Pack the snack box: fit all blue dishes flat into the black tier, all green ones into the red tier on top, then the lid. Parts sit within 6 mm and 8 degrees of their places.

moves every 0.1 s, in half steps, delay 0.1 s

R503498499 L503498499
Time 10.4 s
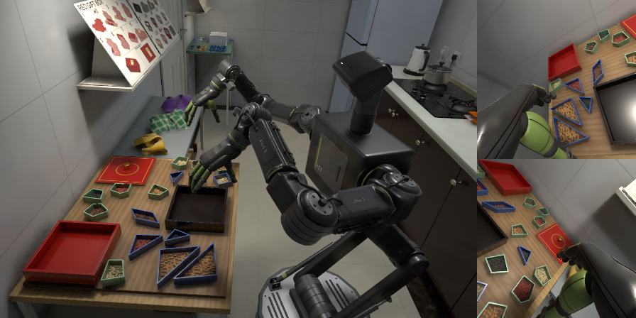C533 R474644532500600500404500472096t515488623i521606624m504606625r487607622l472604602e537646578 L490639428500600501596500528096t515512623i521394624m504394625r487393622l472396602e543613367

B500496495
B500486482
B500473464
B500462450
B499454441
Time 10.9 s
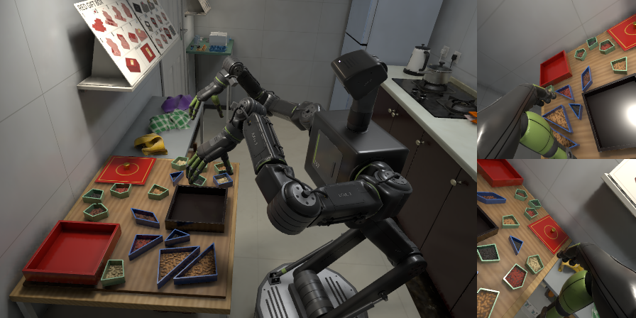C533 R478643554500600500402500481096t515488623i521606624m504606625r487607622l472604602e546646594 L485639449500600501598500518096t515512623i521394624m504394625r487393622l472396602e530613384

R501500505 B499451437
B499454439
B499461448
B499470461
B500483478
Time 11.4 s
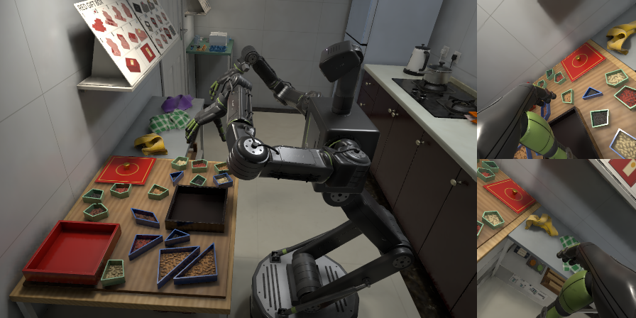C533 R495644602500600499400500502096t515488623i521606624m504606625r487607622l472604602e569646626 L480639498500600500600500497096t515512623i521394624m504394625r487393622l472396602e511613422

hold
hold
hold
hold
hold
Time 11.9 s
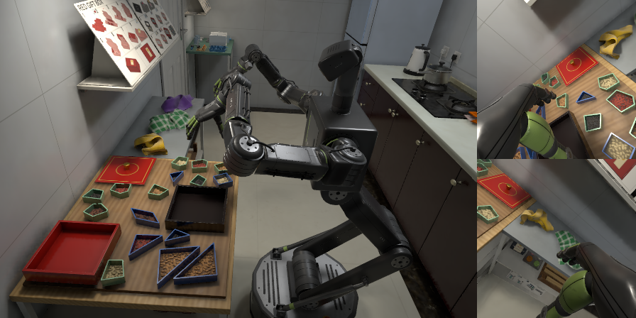C533 R496644603500600500400500503096t515488623i521606624m504606625r487607622l472604602e570646627 L480639499500600501600500496096t515512623i521394624m504394625r487393622l472396602e510613424

hold
hold
hold
R502496497
Lr500501500
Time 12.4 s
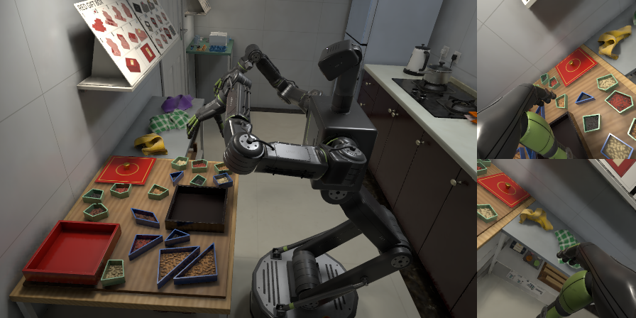C533 R496644603500600500400500503096t515488623i521606624m504606625r487607622l472604602e571646628 L480639499500600501600500496096t515512623i521394624m504394625r487393622l472396602e510613425

Li501500500m501500500r500518501l500505503
Li502500500r501547490l503533506
Lm502500500r502563461l507560489
Li502500500r502545449l507558460
Lr501519457l502531454
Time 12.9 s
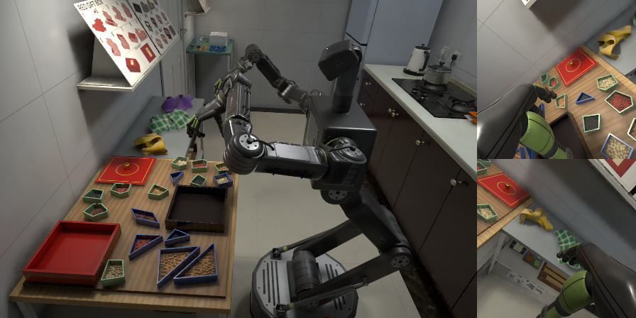C533 R496644604500600500400500503096t515488623i521606624m504606625r487607622l472604602e571646628 L480639500500600501600500496096t515512623i523395624m506394625r489458588l478455592e510613425

Ll501507471
Lr501501494l500499489
L502498497t500496501i500506501m500505500r501500497l501499495
L493494480499504502500t500488501i500515501m500512500
L483490458501510503500t500489501i500514501m500512500
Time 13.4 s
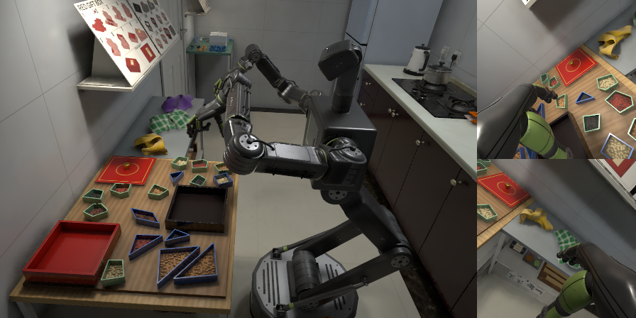C533 R496644604500600499400500503096t515488623i521606624m504606625r487607622l472604602e571646628 L479639498500600500600500495092t515508624i524402626m506399625r490460566l479461560e511613423

L471490433501518503500t500487500i500511500m500512500
L461494415502522504500t500488500i500511500m500512500
L453498402501524505500t500487500i500511500m500512500
L450498393501528505500t500487500i500511500m500512500
L450498391501528505500t500489500i500512500m500512500e548526417
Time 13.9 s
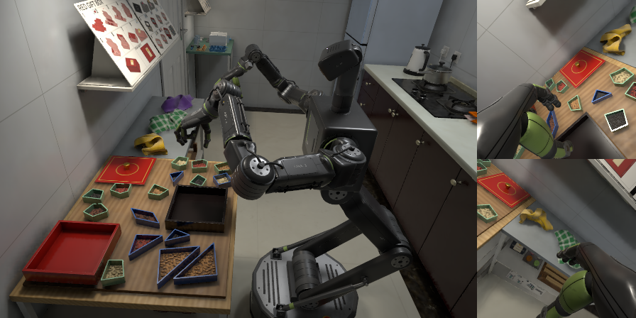C533 R496644604500600500400500503096t515488623i521606624m504606625r487607622l472604602e571646628 L468638475496600502597505474054t515488624i524421626m506418625r490460566l479461559e519620401

L450498391503528506500t500490500i500512500m500512500
L450500391503528506500t500491500i500513500m500512500
L448500390503528506500t500491500i500506500m500512500
L446500389503530506500t500490500i500507500m500505500
L448502390503528506500t500491500m500505500
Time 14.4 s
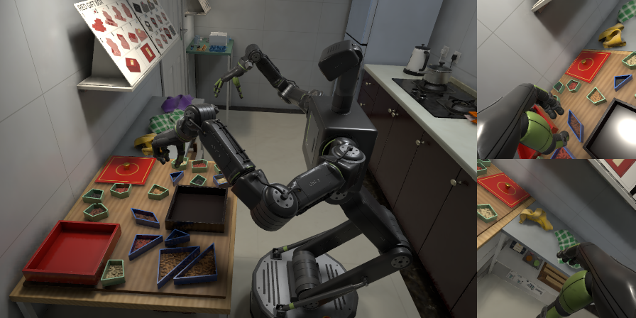C533 R496644604500600500400500503096t515488623i521606624m504606625r487607622l472604602e571646628 L453638445491599507586511450023t515473624i524435626m506436626r490460566l479461559e529627387

L451516396503526506500t500494498i499507498m500504498
L457536406503526506500t500498500i500501500m500503500
L465558425501520505500t500492498i499504499m500504499r500500499
L474576444501514503500t501483494i499508497m500508497r500500497l500500497e506528497
L484586463501510503500t500499500i500501500m500501500r499500500l500501500e507530495
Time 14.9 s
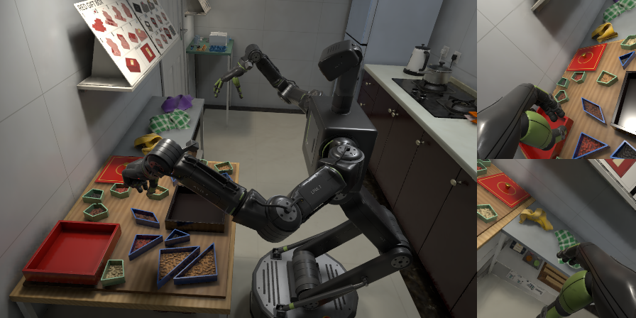C533 R496644604500600500400500503096t515488623i521606624m504606625r487607622l472604602e571646628 L441651422489599511573516434004t515461622i523443624m506442624r490460565l479461559e531634385

L490586473501508503500t500506502i501496501m500497501r500500501l500500501
R503498499 L494586483r500500502
L497582489502502501500
L499580493500502500500
L500576496
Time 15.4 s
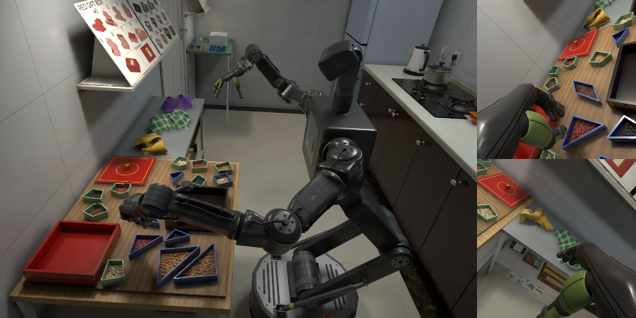C533 R496644604500600500400500503096t515488623i521606624m504606625r487607622l472604602e571646628 L439674417488599512570517431013t515467624i524439625m506439625r490460566l479461560e533644385

L501560498
L501542498
L503522499
L502506501
hold
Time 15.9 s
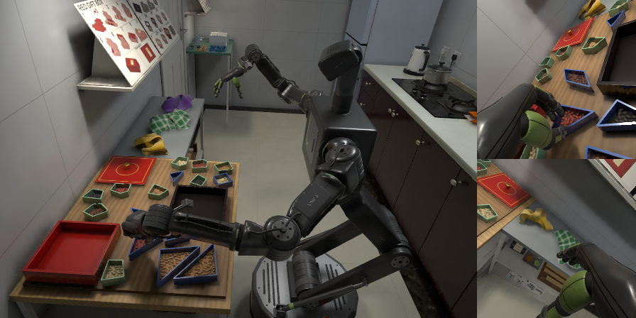C533 R496644603500600500400500503096t515488623i521606624m504606625r487607622l472604602e571646628 L439685417488599512570517431013t515467624i524439625m506439625r490460566l479461560e533648386

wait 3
L503496499
L504494500
L503496499502500501500
hold
hold
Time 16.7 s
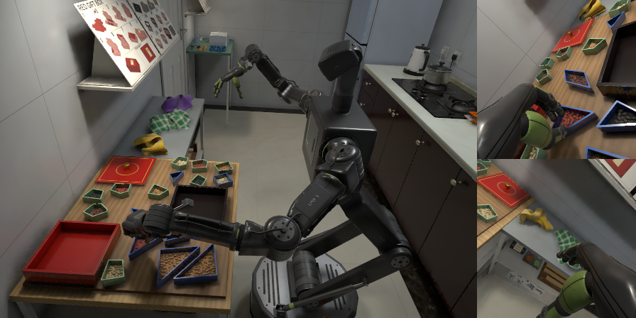C533 R496644604500600500400500503096t515488623i521606624m504606625r487607622l472604602e571646628 L439685417488598513570517431013t515467624i524439625m506439625r490460566l479461560e534648385

hold
L503508499499500502500
L504518500
L503524499
L500524500501498503500
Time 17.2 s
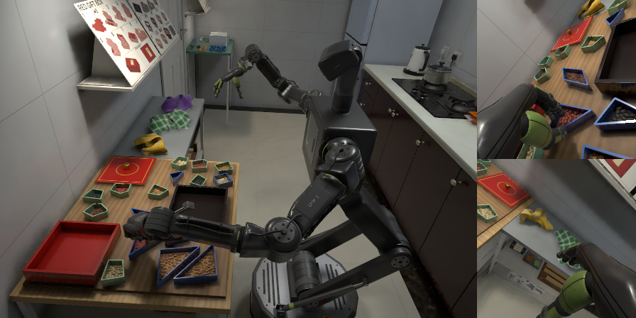C533 R496644604500600500400500503096t515488623i521606624m504606625r487607622l472604602e571646628 L439688417487598512570518431013t515467624i524439625m506439625r490460566l479461560e534650385

L502522501e501504498
L503516499
hold
hold
hold
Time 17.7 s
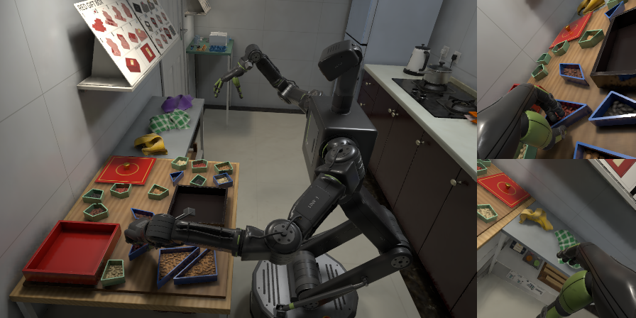C533 R496644604500600500400500503096t515488623i521606624m504606625r487607622l472604602e571646628 L439692417486598512571518431013t515467624i524439625m506439625r490460566l479461560e535651385

L500500500t500495500i500505500m500504500
hold
Li500505500m500504500
L503498499t500496500i500505500m500504500
Lt499496500i500505500m500504500
Lt500498500i500505500m500504500
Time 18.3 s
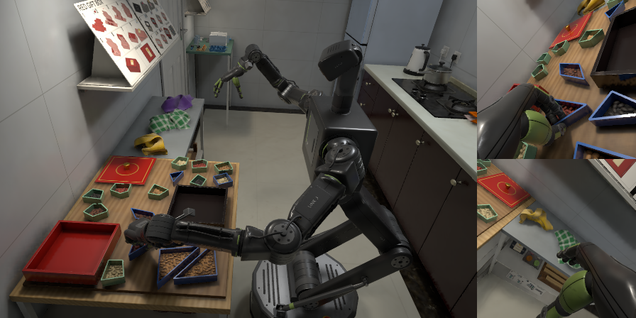C533 R496644604500600500400500503096t515488623i521606624m504606625r487607622l472604602e571646628 L439693417486598512571518432001t515462625i524446626m506445625r490460566l479461560e535651385

Lt500501500i499501500m500505500
L503494499t501494498i499504498m500501499l500500499
L503476499t501488496i498506498m500503498r500500497l500500497
L503454502t501483494i498507497m500504497l501500497
L508436514r500500497
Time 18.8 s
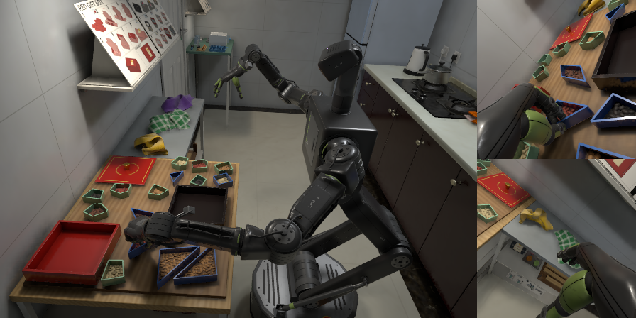C533 R496644603500600500400500503096t515488623i521606624m504606625r487607622l472604602e571646628 L439688417486598512571518432000t515460624i524447626m506446625r490460564l479461557e535649385

L515432530498502499500i498508497m499507497r500500497l501499498
L524440551t502486495m499507496l501499498
L533456572500502500500r500500497l500500498
L540472587r500500497l500500498
L545484595501502498500e502490497
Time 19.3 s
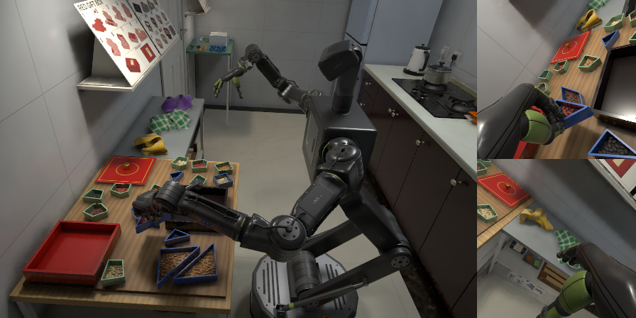C533 R496644604500600500400500503096t515488623i521606624m504606625r487607622l472604602e571646628 L446674433487598512570518430000t515460624i524448626m506446625r490460560l479460554e536645382

L547494598r500499497l500499498
L548496601500502500500
L546500600
L546500597503504499500r499499499l500499498
L543504587
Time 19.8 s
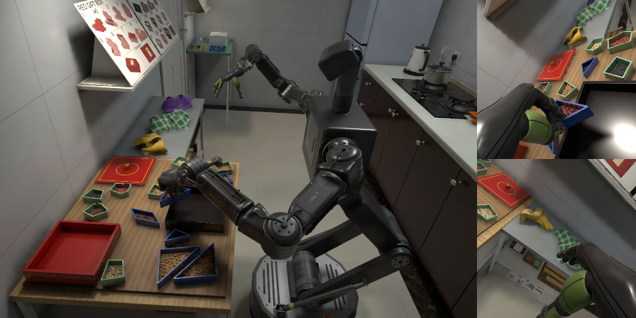C533 R496644604500600500400500503096t515488623i521606624m504606625r487607622l472604602e571646628 L458674461488598512568518429000t515460624i524448626m506446625r490459557l479459552e533645385

L537510576
L526516552r500499499
L515518530
L507512511
hold
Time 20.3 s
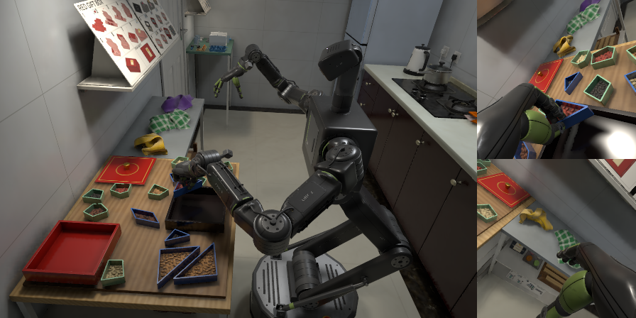C533 R496644604500600500400500503096t515488623i521606624m504606625r487607622l472604602e571646628 L464678474488598513568517429000t515460624i524448626m506446625r490458556l478458551e529648390

hold
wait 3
L502498497
hold
hold
hold
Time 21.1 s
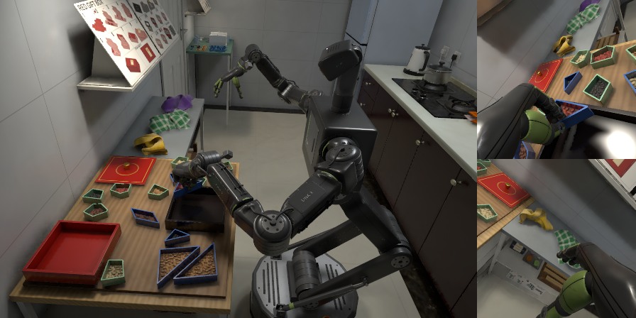C533 R496644604500600500400500503096t515488623i521606624m504606625r487607622l472604602e571646628 L464678474488598513568518429000t515460624i524448626m506446625r490458556l478458551e529648390

L500504500507498495500
L498512503515498490500
L498522503511498493500
L500528500
L501530498
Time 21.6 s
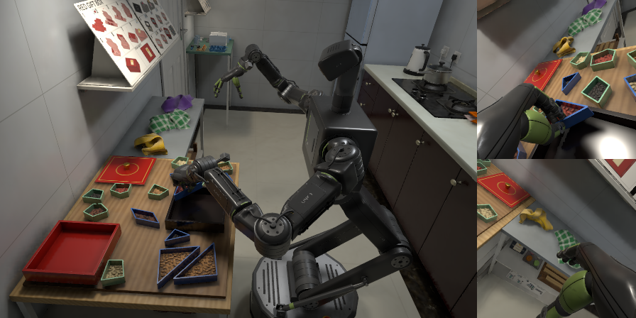C533 R496644604500600500400500503096t515488623i521606624m504606625r487607622l472604602e571646628 L463683475493598520570519431000t515460624i524448626m506446625r490458556l478458551e530651390

L501530498e503506499
L499524502
L496516502
L497512505
L498508503
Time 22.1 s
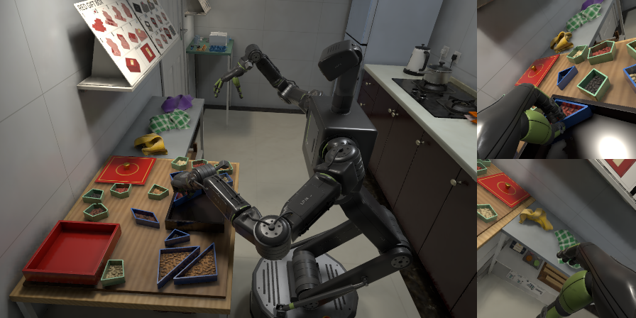C533 R496644604500600500400500503096t515488623i521606624m504606625r487607622l472604602e571646628 L463690476493598520570519431000t515460624i524448626m506447625r490458556l478458551e530653391

hold
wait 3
Lt502489496i499506497m500504498
Lt501496499i500502499m500501499
L503496499t500501500i500499500m500499500
L503490499t500503500i500497500m500497500
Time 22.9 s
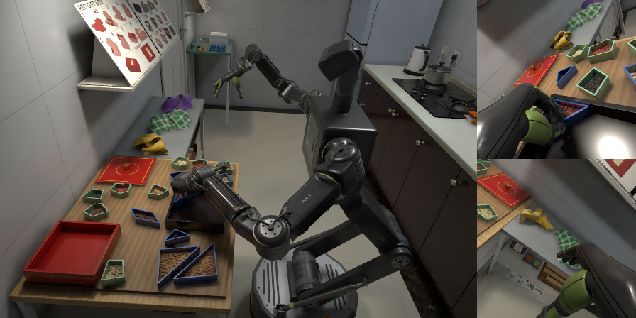C533 R496644604500600500400500503096t515488623i521606624m504606625r487607622l472604602e571646628 L462690476493598520570519431000t515462625i525447626m506446624r490458556l478458551e530653391

L501472498t500505500i500495500m500495500
L499456497500496500500t500506500i499491500m500493501r500500503l500501504
L490456490498472499500t500504500i499493500m500495501r500501504l500501503
L477464480497446501500i499496500r500502507l501502506
L469476473496432502500r500500504l500501503
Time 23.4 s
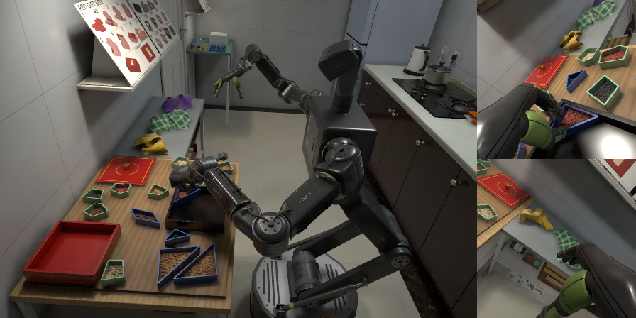C533 R496644604500600500400500503096t515488623i521606624m504606625r487607622l472604602e571646628 L460682474489598517582518446014t515468624i523438626m506439625r490459560l478460554e529650391

L465486473496426502500r500500504
L465494473496424502500i500501500r500500502l500500502
L465496473496422502500r500500502
L465498473497422501500r500500502e460502562
L464498475496422500500l500500502e458498570
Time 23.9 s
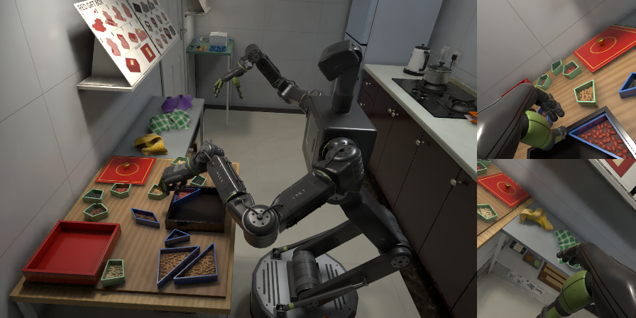C533 R496644604500600500400500503096t515488623i521606624m504606625r487607622l472604602e571646628 L449680466481598504597518513014t515468624i523439626m506439625r490459565l478460558e521652402

L465498473494422499500r500501501e457496579
L465500473495422497500l501500501e460490583
L465500473497422498500
L465500473497424498500
L465502476497430498500
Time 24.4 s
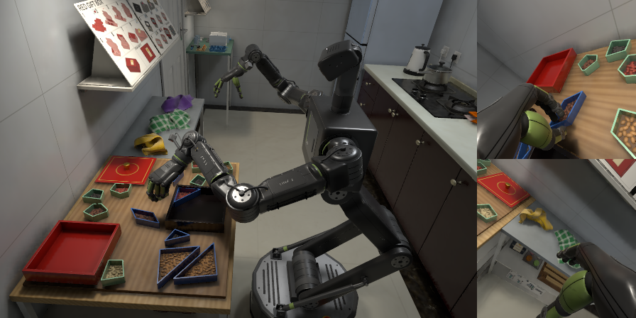C533 R496644604500600500400500503096t515488623i521606624m504606625r487607622l472604602e571646628 L439680458487598489563517575014t515468624i523439626m506439625r490460566l479460559e511649425

L469506478497438498500
L473512478497444498500
L480518482499454497500
L488518489498470499500
hold
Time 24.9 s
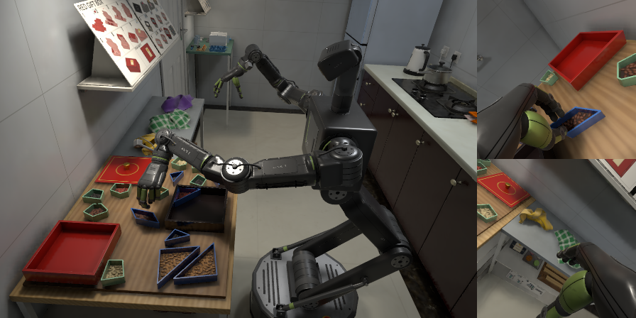C533 R496644604500600500400500503096t515488623i521606624m504606625r487607622l472604602e571646628 L433684453496598483523517596014t515468624i523439626m506439625r490460566l479460559e508644448

L502500497500498500500
hold
hold
L504508500
L508520502
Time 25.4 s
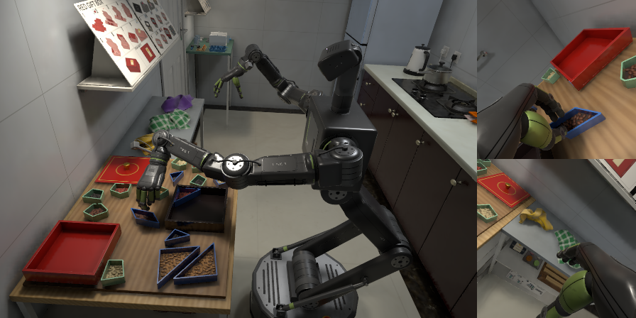C533 R496644604500600500400500503096t515488623i521606624m504606625r487607622l472604602e571646628 L433685453496598483522517596014t515468624i523439626m506439625r490460566l479460559e508644449

L508528502
L506532501500502500500
L504528500
L504520498
hold
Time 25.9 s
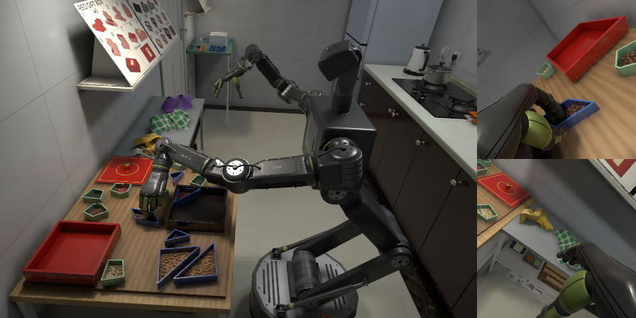C533 R496644604500600500400500503096t515488623i521606624m504606625r487607622l472604602e571646628 L434693454496598483523518596014t515468624i523439626m506439625r490460566l479460559e509649449

L501500498502500501500
hold
hold
L504500498t500495500i500506500m500505500
hold
Lt500495500i500506500m500505500
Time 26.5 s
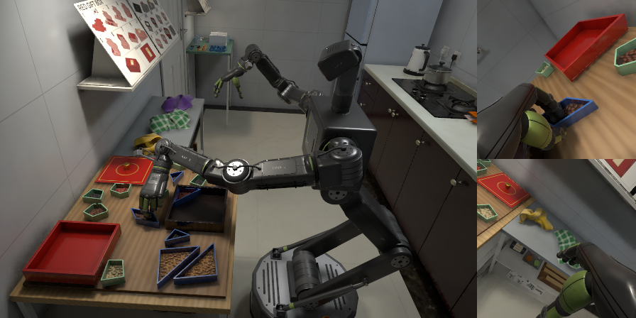C533 R496644604500600500400500503096t515488623i521606624m504606625r487607622l472604602e571646628 L434694454496599483523517596009t515466625i523442626m507441625r490460566l479460559e509649448

Lt500495500i500506500m500505500
Lt500495500m500505500
Lt500498500i500503499m500503500
Lt501494498i499504498m499502498
L501496498t501489495i498506497m499504497r500500497l500500497
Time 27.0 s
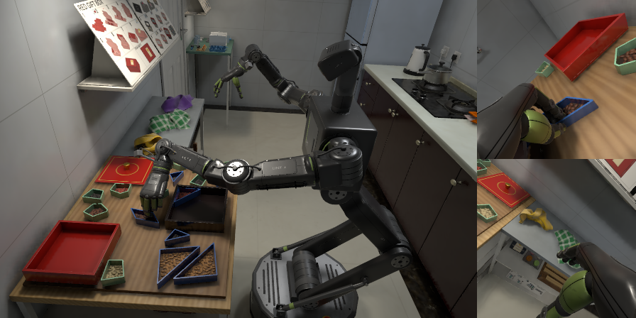C533 R496644604500600500400500503096t515488623i521606624m504606625r487607622l472604602e571646628 L434693454496599483523517596000t515462625i524447626m507446626r490460566l479460559e509649448

L503474499t502485494i498508497m499505497
L505450499500504500500m500506497r500500497
L515436497500516500500r500500497l501500498e495482449
L526434499500530500500i498509497l501499498
L536446497500542500500r500500497l501499498
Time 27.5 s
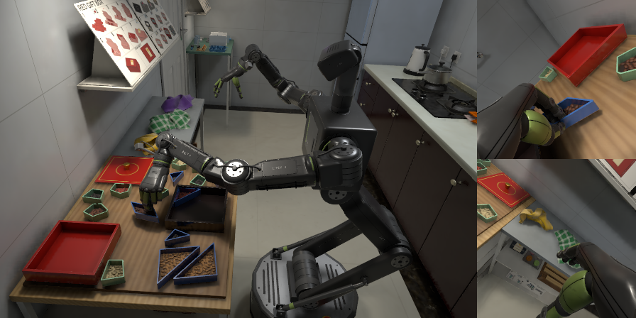C533 R496644604500600499400500503096t515488623i521606624m504606625r487607622l472604602e571646628 L435683454494598484531517594000t515461624i524448626m507446625r490460562l479460556e508646438

L545462498501554498500r500500497l500500498
L551476499501560498500
L556486499501566498500r500499497l500500498
L557494500501570498500e539506400
L557498500500572500500
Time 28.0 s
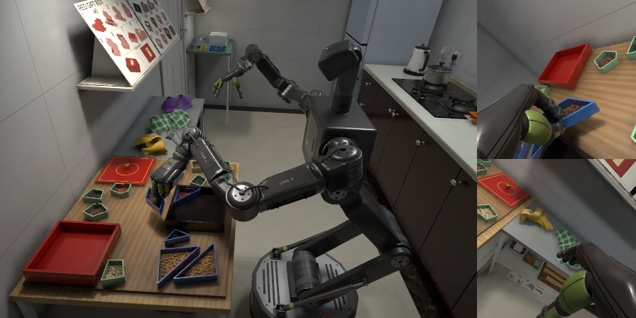C533 R496644604500600499400500503096t515488623i521606624m504606625r487607622l472604602e571646628 L448675455487598489575517564000t515461624i524448626m507446625r490459558l479460553e515649411

L557502500501572498500r499499499l500499499
L557508500501572498500
L553512500503566499500
L539518499503550499500r500498499l500499499
L525518500503532499500
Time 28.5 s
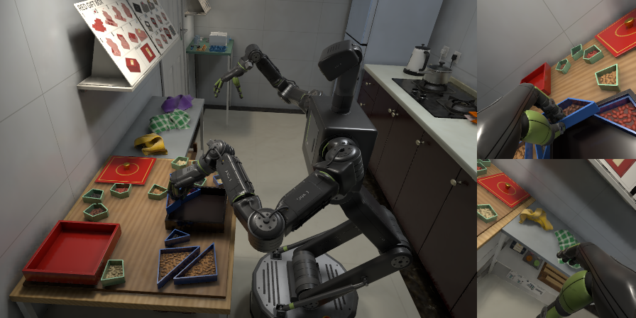C533 R496644604500600499400500503096t515488623i521606624m504606625r487607622l472604602e571646628 L462677456482598499598518506000t515461624i524448626m507446625r490458557l478459552e530651390

L512510500
L503502499500504500500
hold
hold
L501500498507496508500
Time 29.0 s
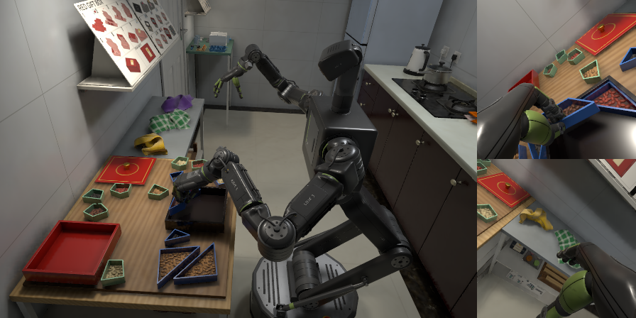C533 R496644604500600500400500503096t515488623i521606624m504606625r487607622l472604602e571646628 L464679456483598501598517496000t515461624i524448626m507446625r490457556l478458551e532651388

L501506498513492517500
L502518497511494513500
L502526497e511508493
L501532498
L500530500
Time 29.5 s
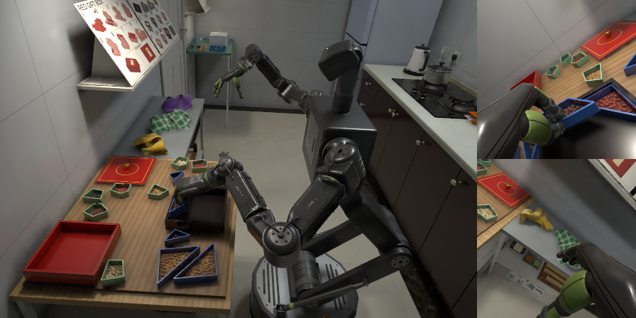C533 R496644604500600500400500503096t515488623i521606624m504606625r487607622l472604602e571646628 L463684456474596506597526501000t515461624i524448626m507446625r490457556l478458551e536655386

L499526502
L499518502
L497512501
L497508501
L500504500
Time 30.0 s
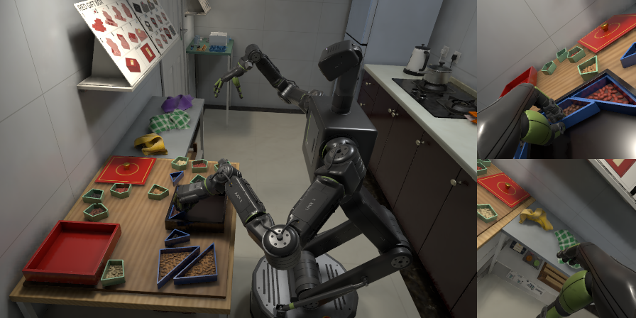C533 R496644604500600500400500503096t515488623i521606624m504606625r487607622l472604602e571646628 L462690456475597506597525501000t515461624i524448626m507446625r490457556l478458551e536657387

hold
hold
Lt502490497i498506498m499505498
L501496498t501497499i499502499m500502499
L501494498t500501500i500499500m500499500
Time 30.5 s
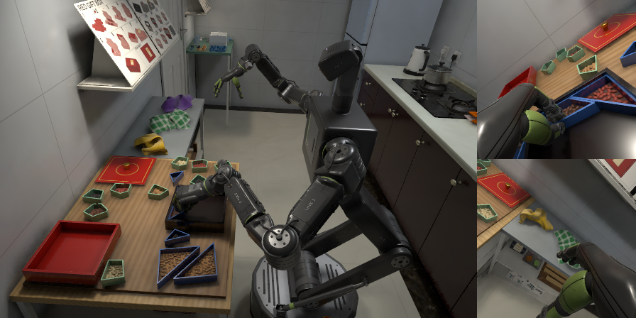C533 R496644604500600500400500503096t515488623i521606624m504606625r487607622l472604602e571646628 L462691457475597506597525501000t515461624i524448626m506447625r490457556l478458551e536657387

L501492498t500503500i500496500m500497500
L501478498t500505500i500494501m500495500
L501462494500502500500t500507500i500489500m500493500r500502504l500502503
L497454477499510495500t500505500i500494499m500495500r500501503l500501503
L491458456497518489500t500501500r500502507l501502506
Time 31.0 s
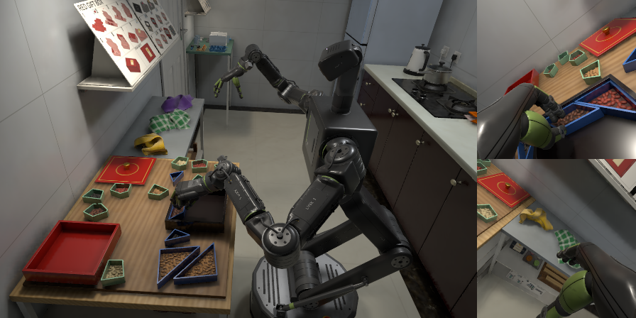C533 R496644604500600500400500503096t515488623i521606624m504606625r487607622l472604602e571646628 L462684455476597506597524498015t515468624i524438626m507439625r490458558l478459553e536654385

L483472428494530483500r500500504l501501503
L479488407491542476500r500500504
L479500407491542479500r500500502l500500502
L482508423491536483500r500500502
L490516448493524489500r500500502
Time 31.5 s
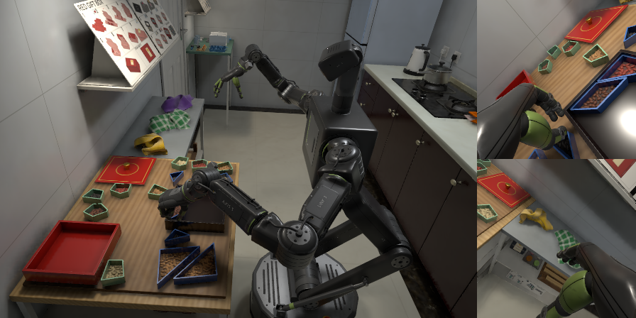C533 R496644603500600500400500503096t515488623i521606624m504606625r487607622l472604602e571646628 L457682433496600503594505465014t515467624i524438625m507439625r490459564l478460558e542645378

L495520472496514495500r500500502l500500502
L501514487i500501500r500501501
L503504495498502499500r500501501
L503498499l501501501
hold
